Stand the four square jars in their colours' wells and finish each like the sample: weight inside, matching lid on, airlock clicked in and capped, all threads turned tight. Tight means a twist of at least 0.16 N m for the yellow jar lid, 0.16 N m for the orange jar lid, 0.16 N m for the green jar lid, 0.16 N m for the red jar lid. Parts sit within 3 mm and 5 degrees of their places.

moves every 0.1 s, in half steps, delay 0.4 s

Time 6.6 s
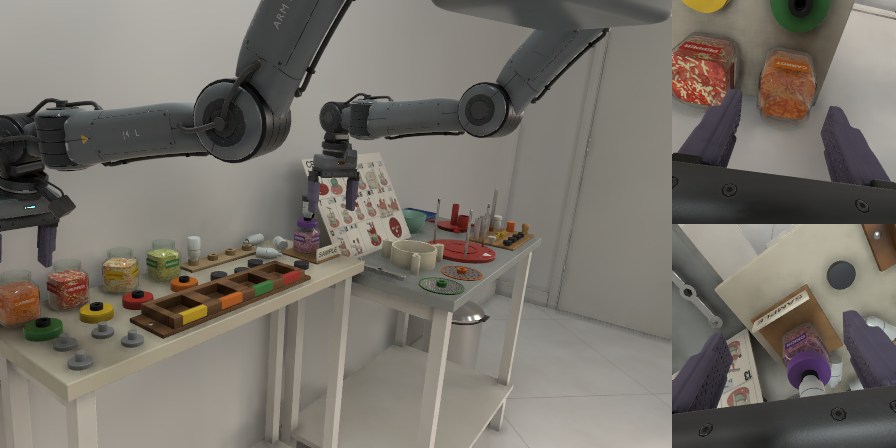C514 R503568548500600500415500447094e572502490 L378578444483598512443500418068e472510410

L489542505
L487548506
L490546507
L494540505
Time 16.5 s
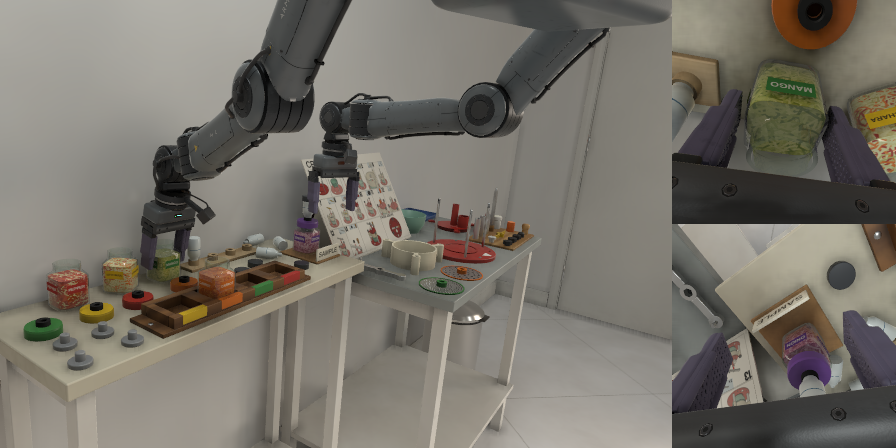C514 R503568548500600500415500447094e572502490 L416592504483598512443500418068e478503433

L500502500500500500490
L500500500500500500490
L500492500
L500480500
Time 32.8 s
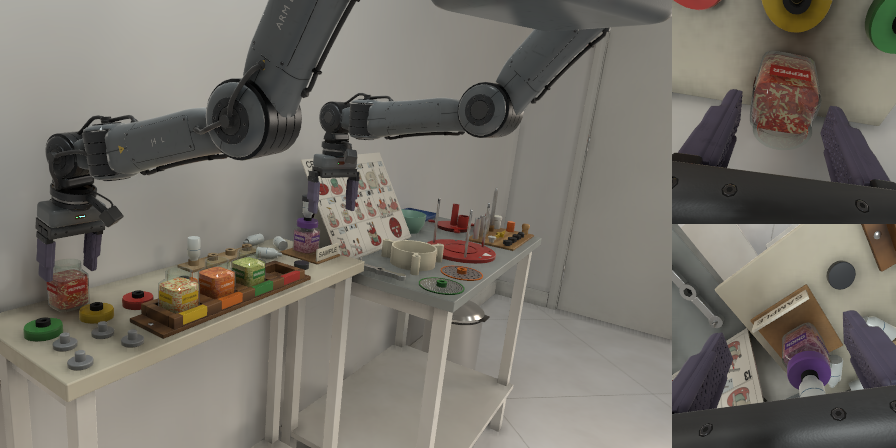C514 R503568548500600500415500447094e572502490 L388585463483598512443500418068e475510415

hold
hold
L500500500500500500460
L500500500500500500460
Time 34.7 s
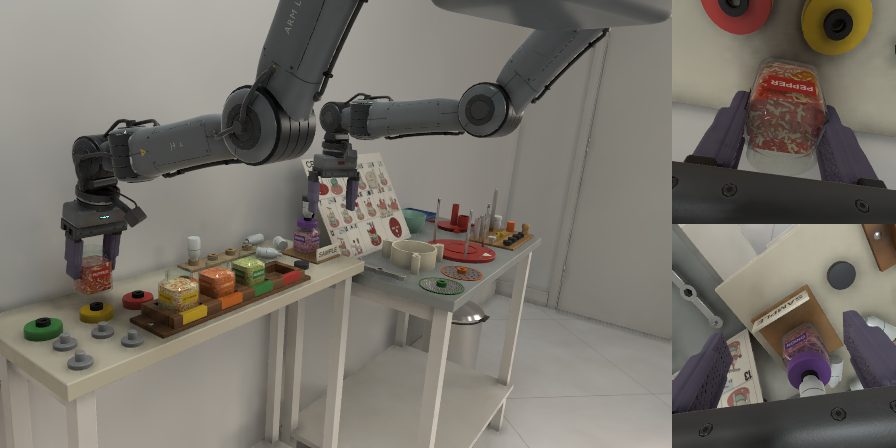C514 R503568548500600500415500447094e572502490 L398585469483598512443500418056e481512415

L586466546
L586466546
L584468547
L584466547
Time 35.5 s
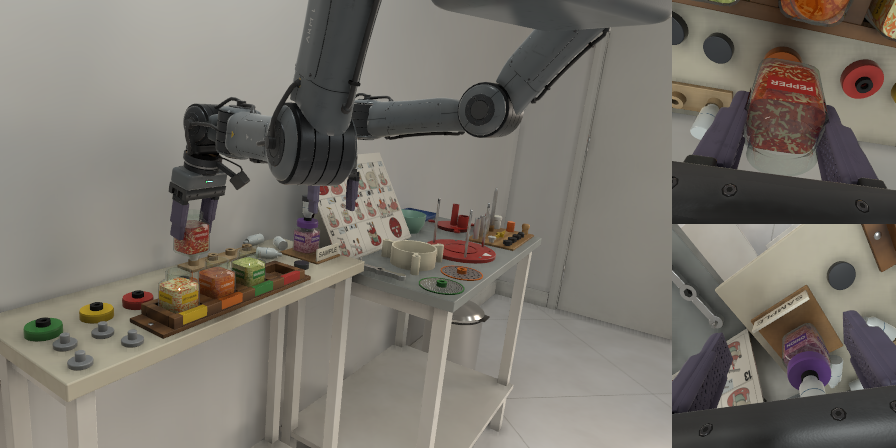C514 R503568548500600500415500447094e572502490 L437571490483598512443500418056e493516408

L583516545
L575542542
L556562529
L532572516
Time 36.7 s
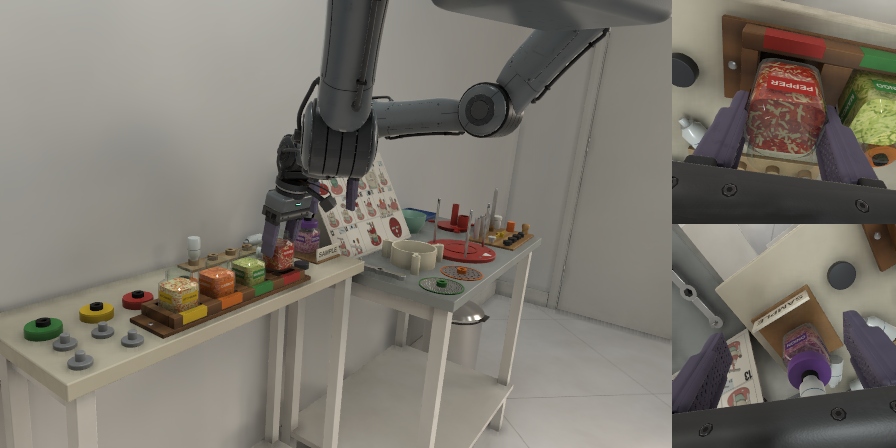C514 R503568548500600500415500447094e572502490 L475584510483598512443500418056e502514419

L500502500
L501504502
L501508502
L499508503
L498508501
L499510498
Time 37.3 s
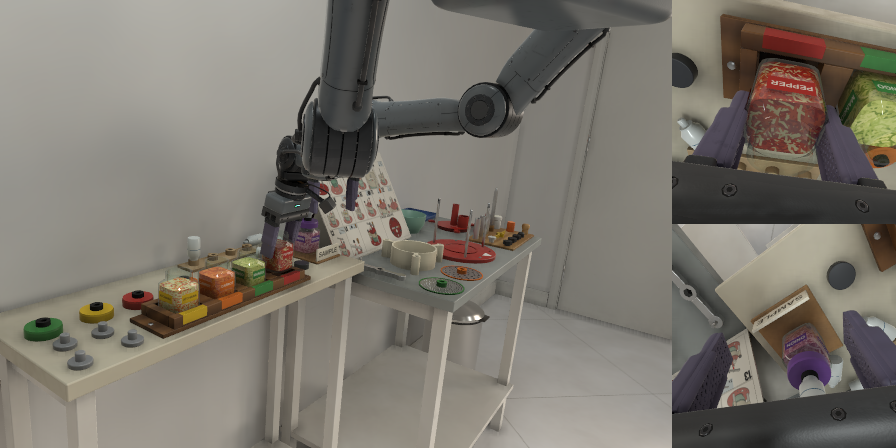C514 R503568548500600500415500447094e572502490 L475584510483598512443500418056e502514419

L500510500
L500510500
L500510500
L500510500
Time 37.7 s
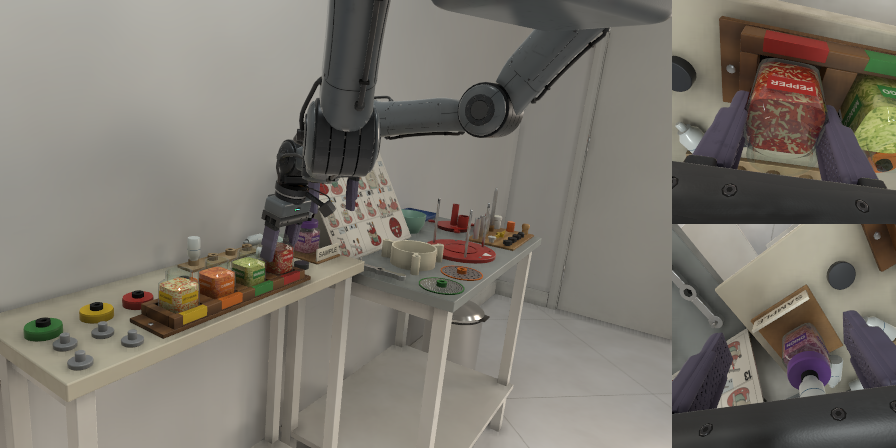C514 R503568548500600500415500447094e572502490 L475587511483598512443500418056e503514420

L500508500
hold
L500502500
hold
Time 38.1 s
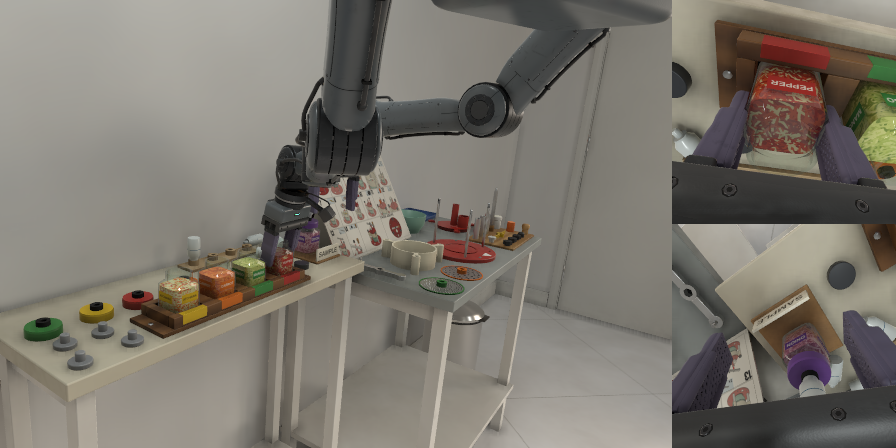C514 R503568548500600500415500447094e572502490 L475589510483598512443500418056e504514420

hold
L500498500
hold
hold
hold
L500500500500500500510
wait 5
L500494500
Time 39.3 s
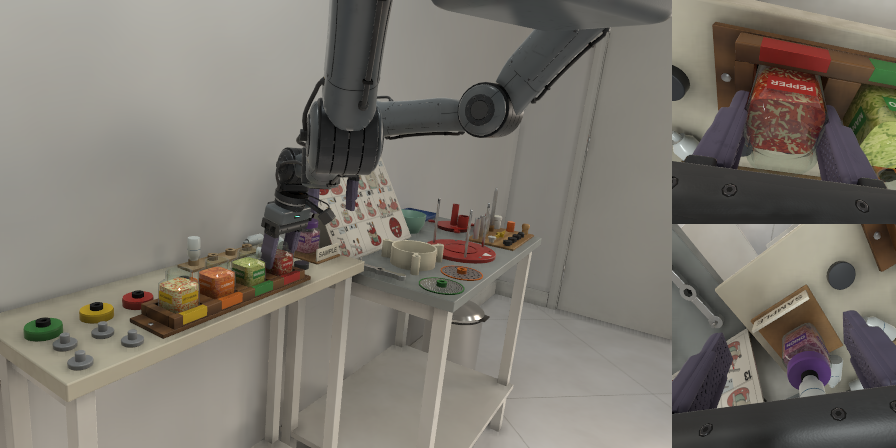C514 R503568548500600500415500447094e572502490 L475590510483598512443500418056e504514420

L504480498
L506468495
L506462495
L506466495
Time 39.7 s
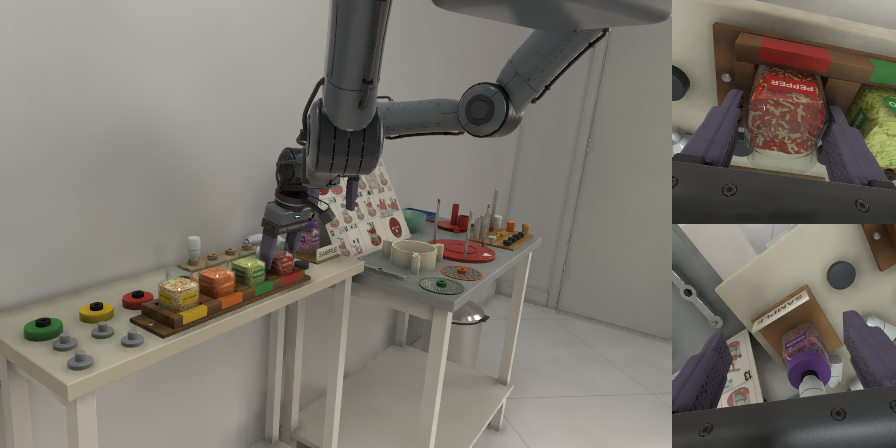C514 R503568548500600500415500447094e572502490 L475590510483598512443500418066e504514420

L504480498
hold
L500500500
hold
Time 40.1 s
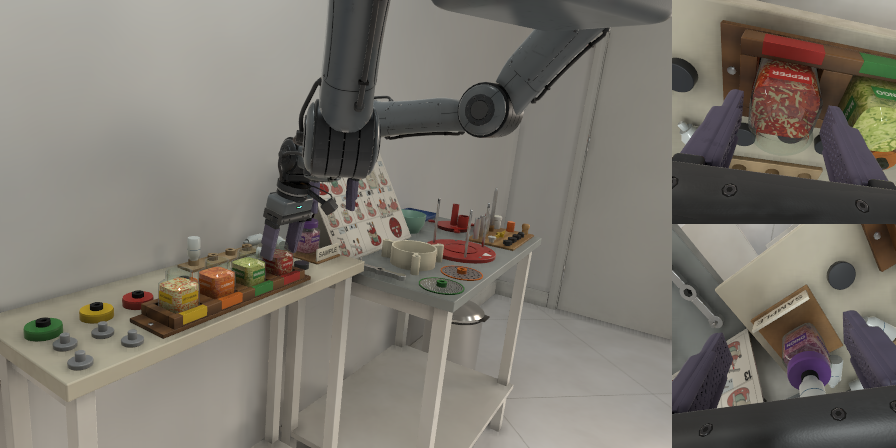C514 R503568548500600500415500447094e572502490 L476584510483598512443500418066e502515418

L501490497501500502460
L503464492500498504460
L499442478501494506460
L489430459502490510500
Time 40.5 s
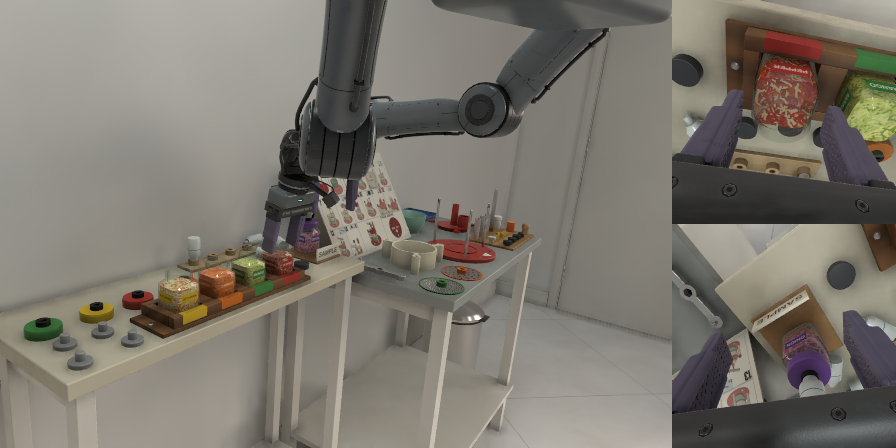C514 R503568548500600500415500447094e572502490 L476581509483598512443500418066e501515417

L480438434503490512500
L467460416503490512475
L459484407503488512500
L452504406503488512500
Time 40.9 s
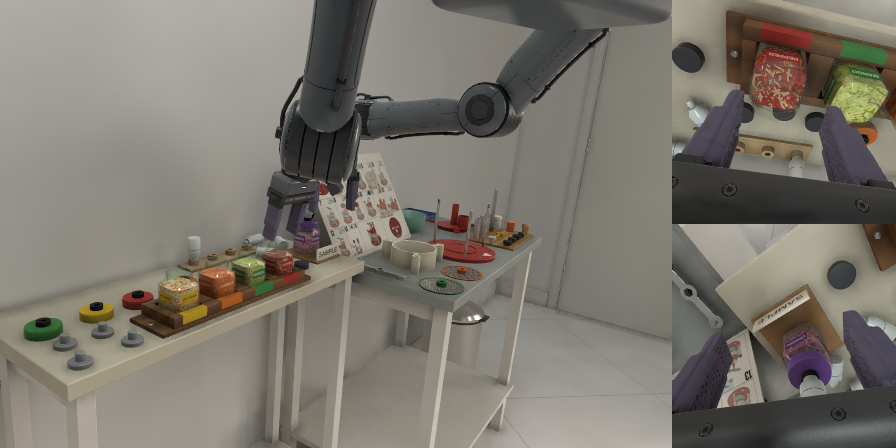C514 R503568548500600500415500447094e572502490 L476572506479597512446499416057e496515414

L450514406503490512500
L451516408503490512500
L449516409503488512500
L450516411504488514500
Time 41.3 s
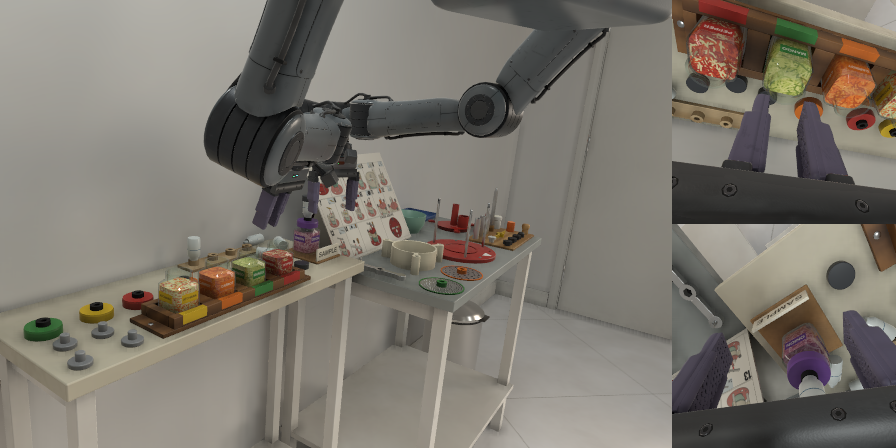C514 R502568548500600500415500447094e572502490 L469564487469594513453497412026e478514398

L450518411504490514500
L449516409506490513500
L451516408506490513500
L451518408506490513500
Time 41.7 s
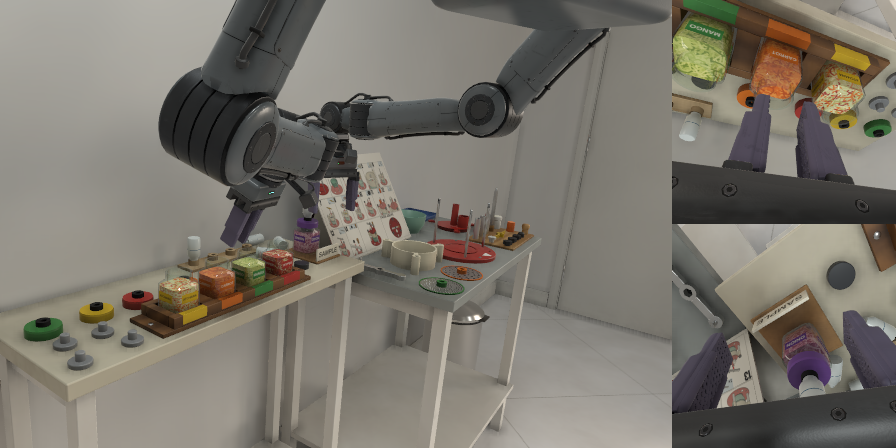C514 R503568548500600500415500447094e572502490 L458568467459590513461496408025e472511379

L450522413506492513500
L455532417506492513500
L457546436506490513500
L454560473508490512500
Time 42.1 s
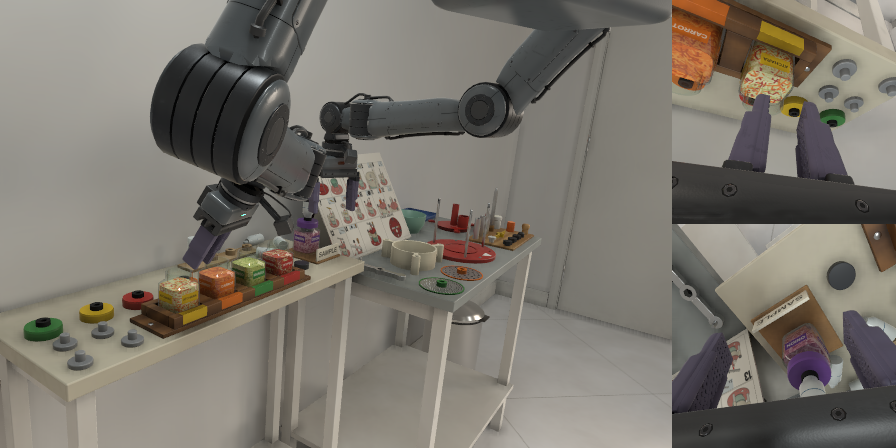C514 R503568548500600500415500447094e572502490 L446572447450586513469496405025e477507359

L457564502507494510500
L463552511503496507500
L474536506502496504500
L487516501
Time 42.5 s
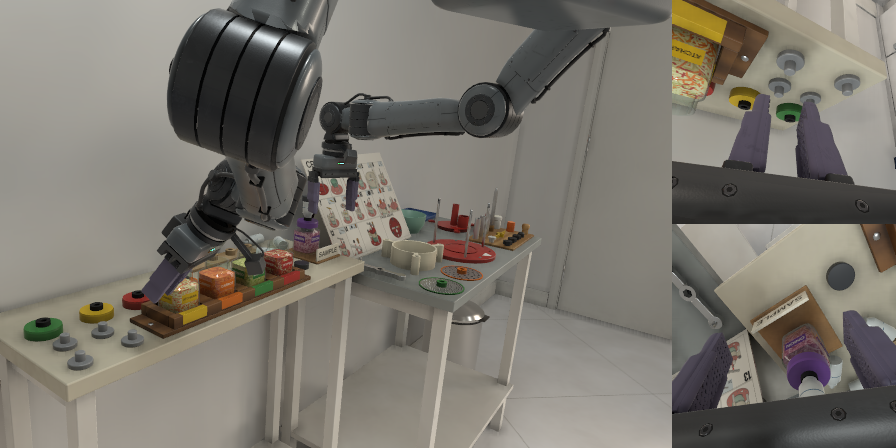C514 R503568548500600500415500447094e572502490 L436580431441580513476498403025e484502346

hold
hold
L492510502
L482518504
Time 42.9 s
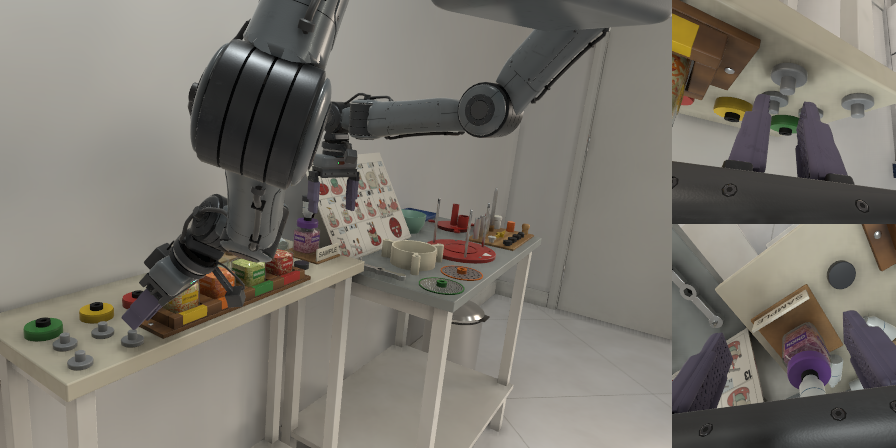C514 R502568548500600500415500447094e572502490 L429591432437577513479500402025e486506352

L482518504
L488514503
L494508501
hold
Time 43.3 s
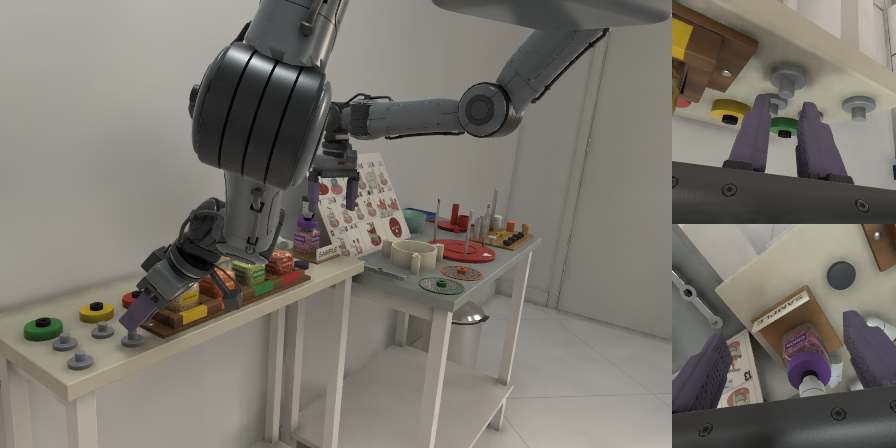C514 R503568548500600500415500447094e572502490 L427592433437577513479500402025e486506353

hold
hold
L500500500500500500475
hold
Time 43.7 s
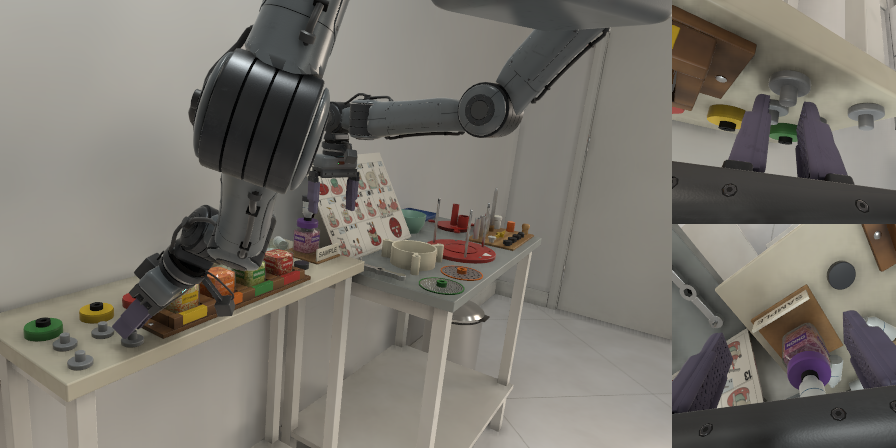C514 R503568548500600500415500447094e572502490 L425595433437577513479500402025e486507355

hold
hold
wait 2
L500498500e492496497
L500490500
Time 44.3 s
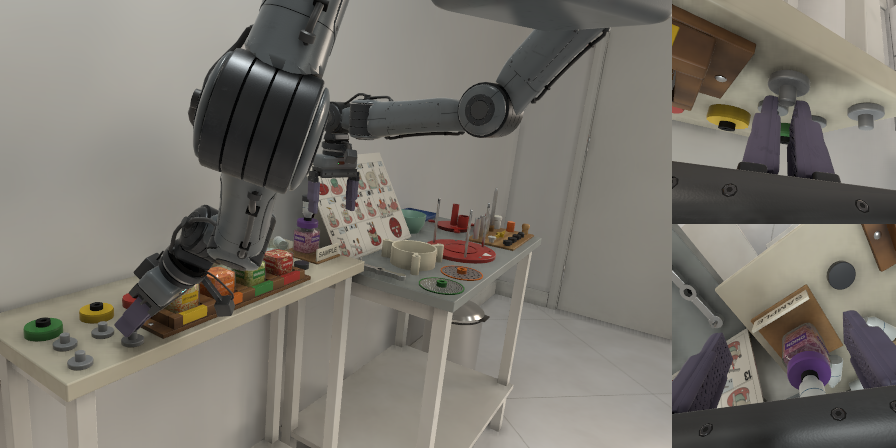C514 R503568548500600500415500447094e572502490 L425595433437577513479500402013e486507355

L501470502500504500500
L503444505500510500500
L505422515500514500500
L511412528500516500500
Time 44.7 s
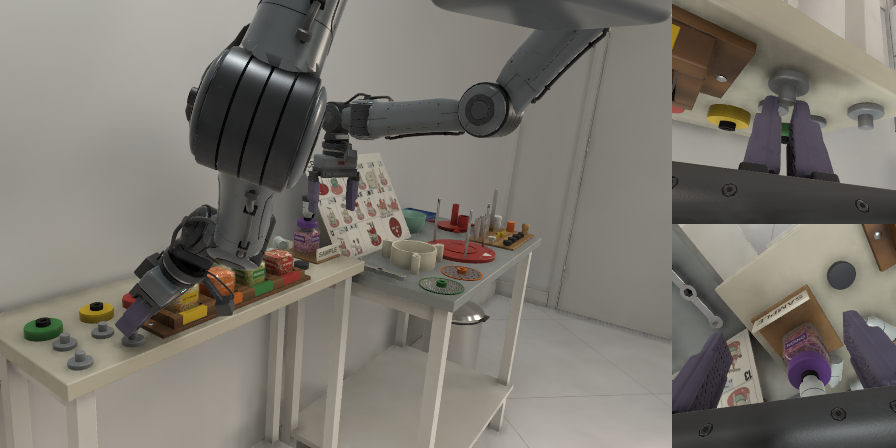C514 R503568548500600500415500447094e572502490 L425594433437577513479500402012e485507355

L520422548500516500500e473484490
L529442568500516500500
L535462579500516500500
L535478579500516500500
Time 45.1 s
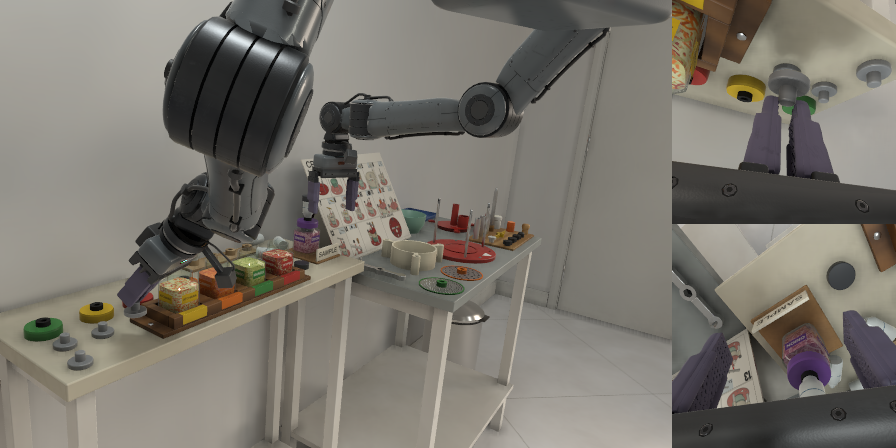C514 R502568548500600500415500447094e572502490 L426580436439577519471500404012e482503349

L527496562500512500500
L519518540500508500500
L509522520
hold
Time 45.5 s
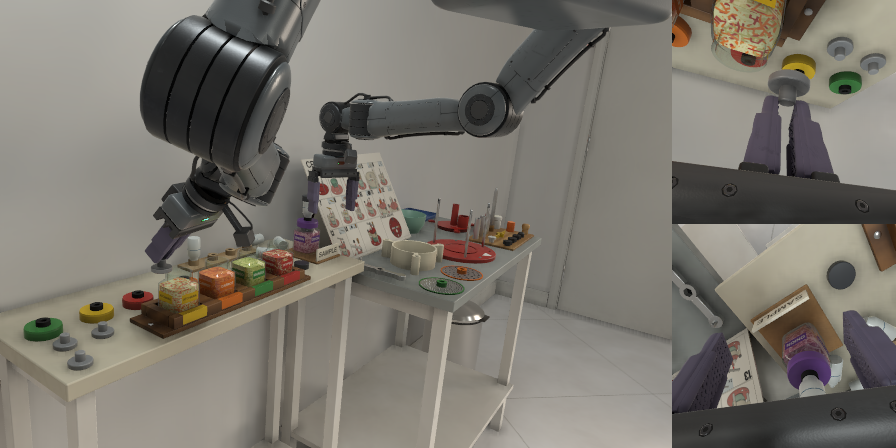C514 R502568548500600500415500447094e572502490 L432569448441577525461500408012e478503351

L500502500
L499500498500502500500
hold
L500500500
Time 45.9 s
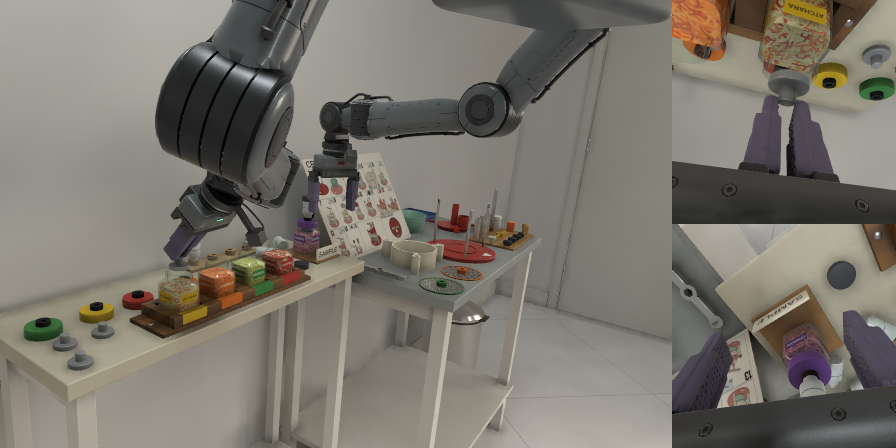C514 R503568548500600500415500447094e572502490 L436571458443577529455500411012e478507358

hold
hold
L500510500
L501520502
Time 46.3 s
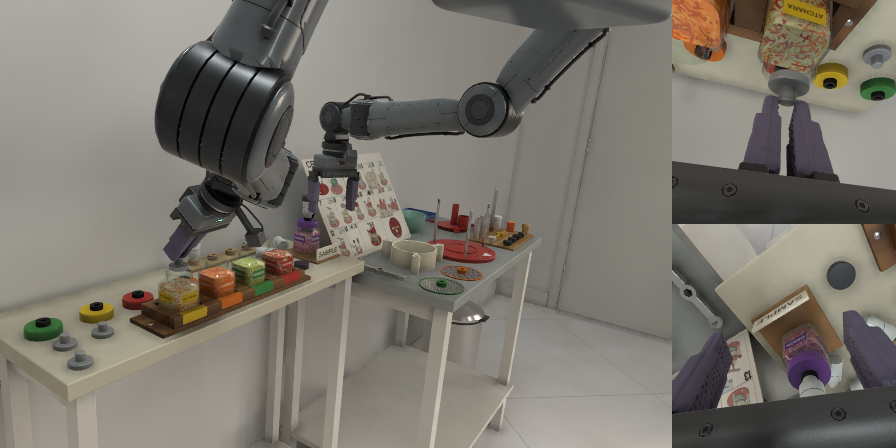C514 R503568548500600500415500447094e572502490 L436571458443577529454500411012e478506358

L503522501
L500520500
L499520498
L500518500
hold
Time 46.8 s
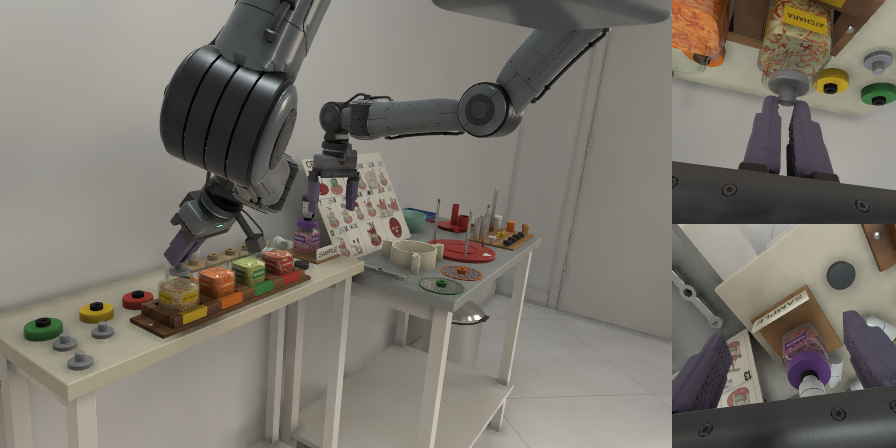C514 R503568548500600500415500447094e572502490 L436574458443577529454500411012e479507359

hold
hold
hold
L500502500500500500510
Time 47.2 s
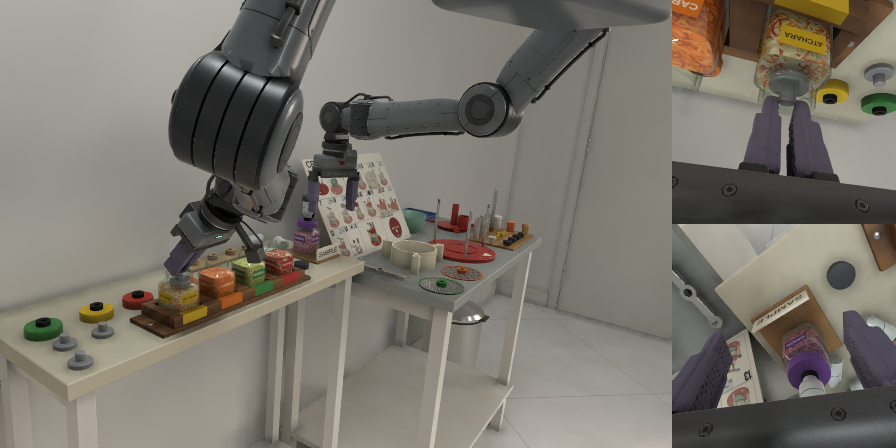C514 R503568548500600500415500447094e572502490 L436578458443577529454500411012e480508360

L500502500500500500504
L500500500
hold
hold
hold
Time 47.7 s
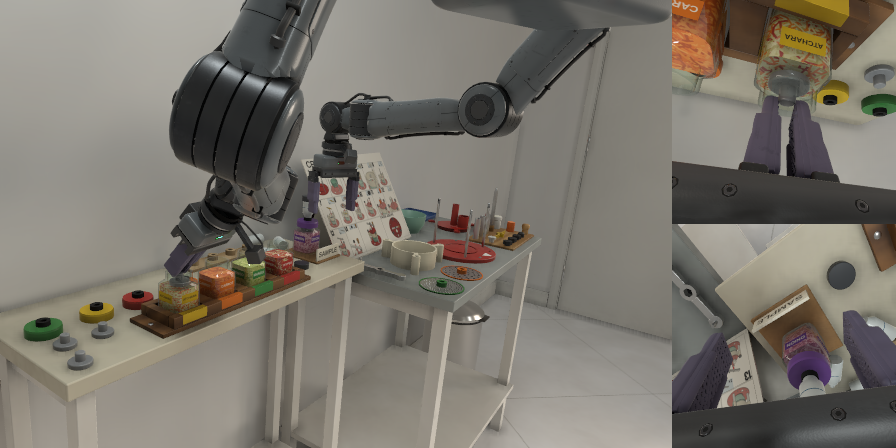C514 R503568548500600500415500447094e572502490 L436579458443577529454500411012e480508360

hold
hold
hold
L500484500e489494494
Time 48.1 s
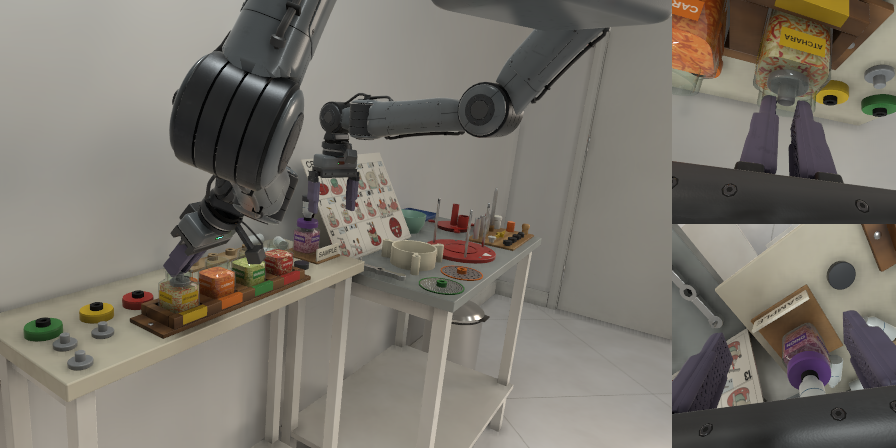C514 R503568548500600500415500447094e572502490 L436579458443577529454500411015e480508360

L497470495
L484476466500490500500
L472494431499476498500
L466516412499470498500
L460534406499470498500
L460542404500468500500
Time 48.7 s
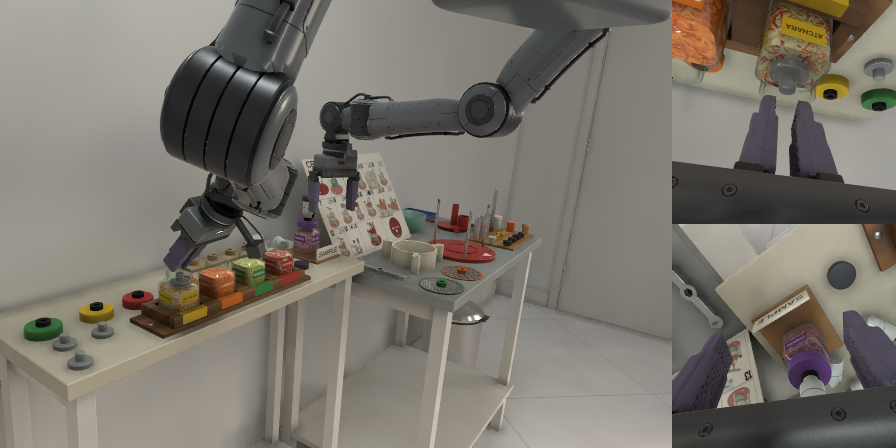C514 R503568548500600500415500447094e572502490 L436575458443577530454500411016e478507359

L461542403501468502500e517492479
L464540409501470502500
L463536416499472503500
L470532437499478503500
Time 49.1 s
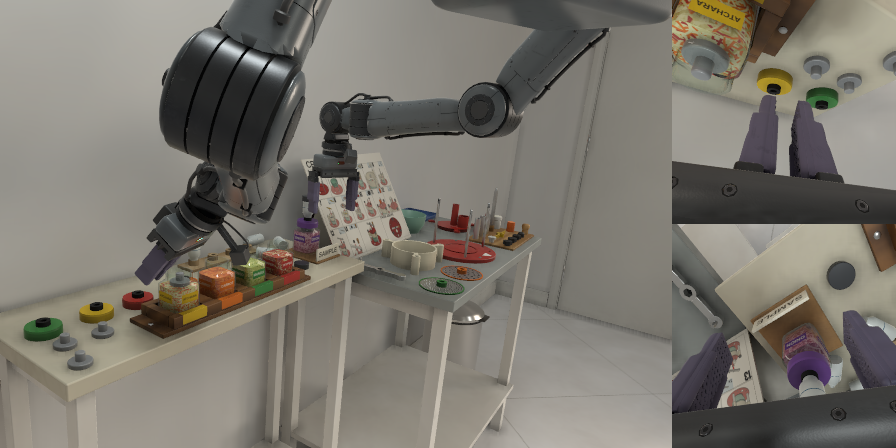C514 R503568548500600500415500447094e572502490 L430577443440578519470500405016e481504351

L477526460501488502500
L486516480500494500500
hold
hold
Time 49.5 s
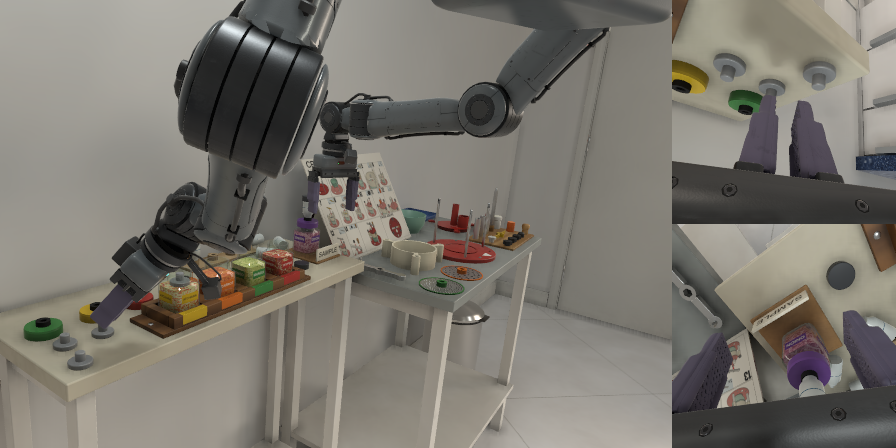C514 R502568548500600500415500447094e572502490 L420587420436577503496500400016e486503347

hold
hold
L489510501500500500509
L482520500
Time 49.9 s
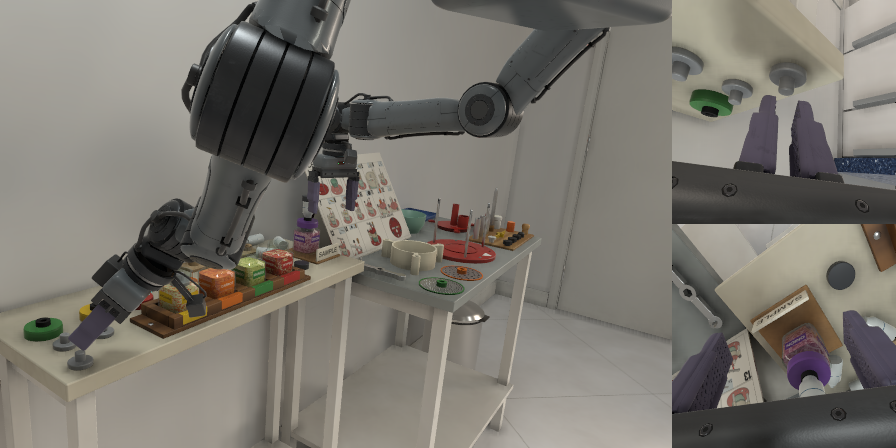C514 R502568548500600500415500447094e572502490 L417591414436577499502500400016e487504348

L482520500
L487514500
L494508501
hold
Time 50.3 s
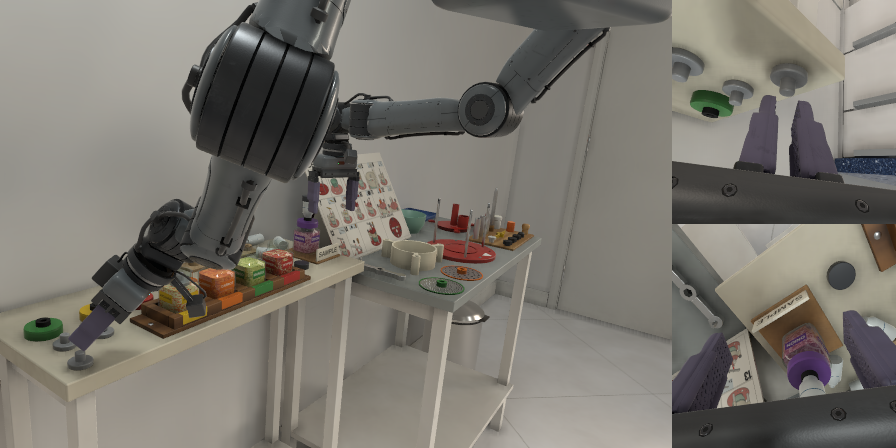C514 R503568548500600500415500447094e572502490 L416592414436577499502500400016e487504348

hold
hold
hold
hold
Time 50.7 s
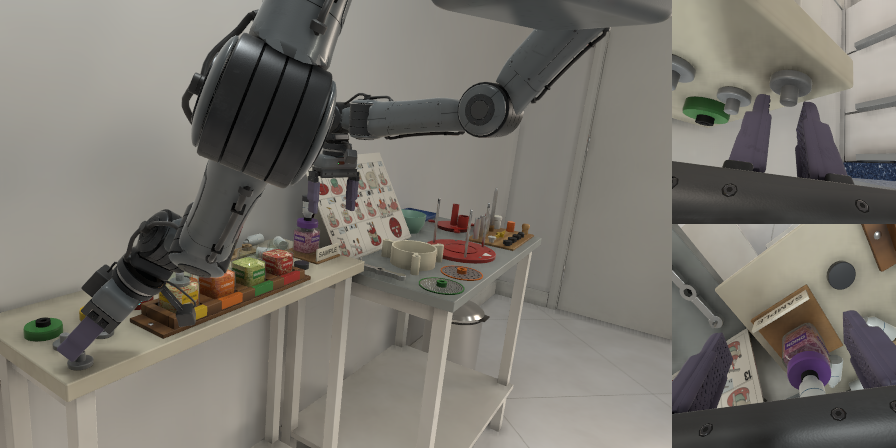C514 R503568548500600500415500447094e572502490 L413595414436577499502500400025e487505351

L499500498500500500475
hold
hold
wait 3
L500496500
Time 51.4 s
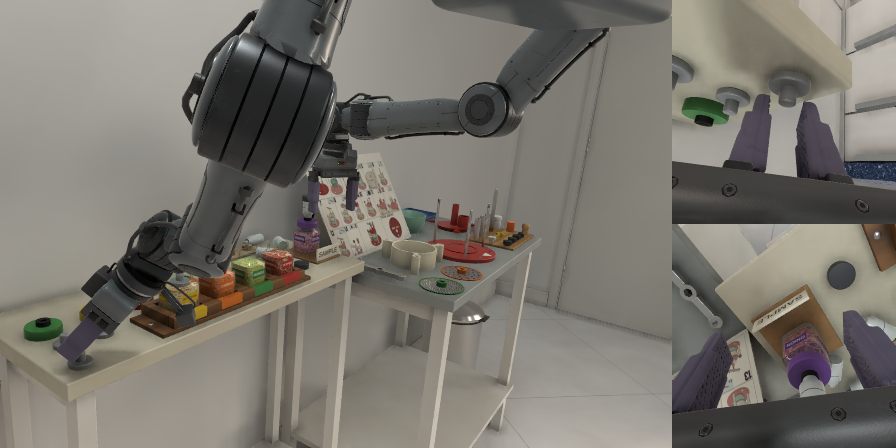C514 R503568548500600500415500447094e572502490 L413595414436577499502500400025e487505350

L500490500
L503470505500506500500
L507440514499514498500e485472463
L516426530498522496500e479466459
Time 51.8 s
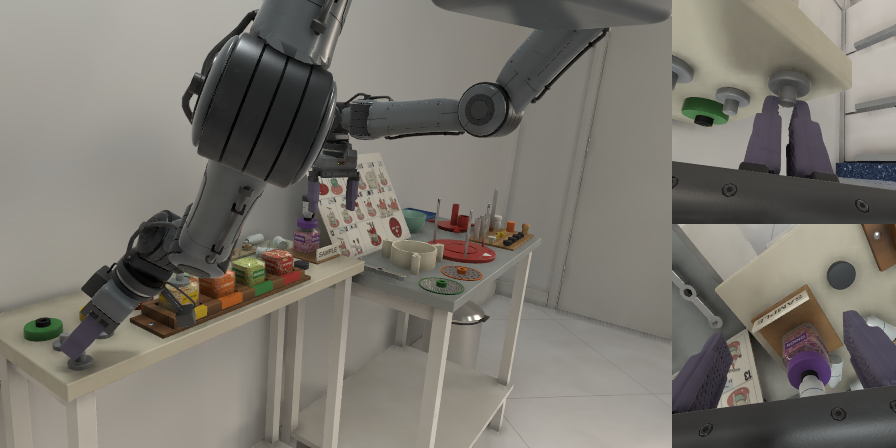C514 R503568548500600500415500447094e572502490 L413595414436577499502500400012e487505350

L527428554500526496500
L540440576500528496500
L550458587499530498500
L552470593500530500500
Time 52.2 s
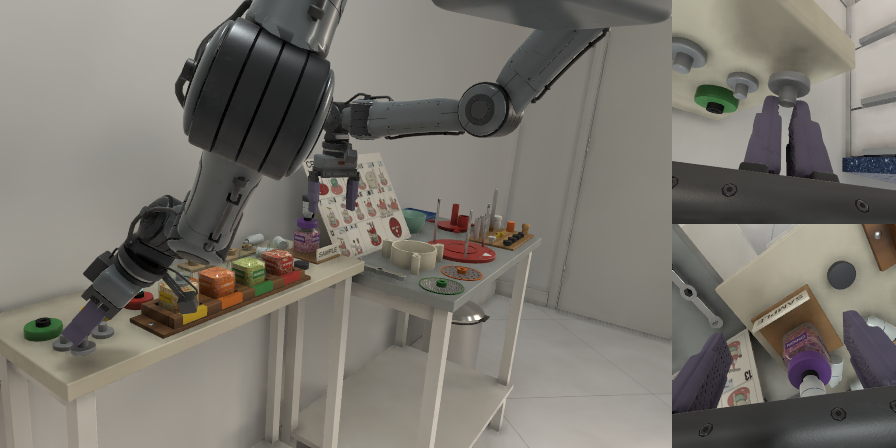C514 R503568548500600500415500447094e572502490 L414590415436577501499500400012e485502346

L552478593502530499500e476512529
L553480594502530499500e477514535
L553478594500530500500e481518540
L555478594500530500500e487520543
